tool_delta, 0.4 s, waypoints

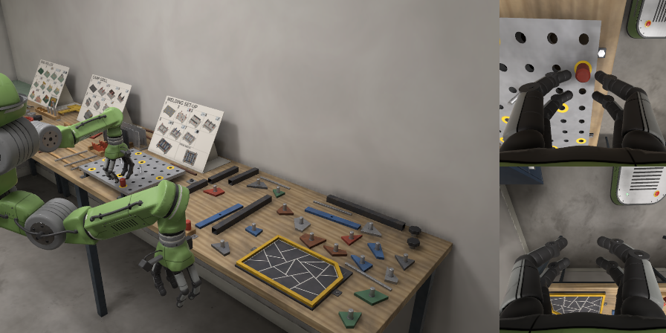R -174 716 847, 0 100 0, -76 0 65, 44, tips 18 -30 146, 18 30 147, -18 30 147, -18 -30 147. L -539 796 1663, 0 100 0, -67 0 -74, 34, tips 18 25 147, 18 -25 146, -18 -24 146, -18 24 146. Base. Camera 873, 0 41 91, 100 0 0

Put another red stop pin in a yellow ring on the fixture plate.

R501500501500500500499t500501500i500500500m500500500r500500500 L568507469500500500501t500500500i500500500m500499500r500500500
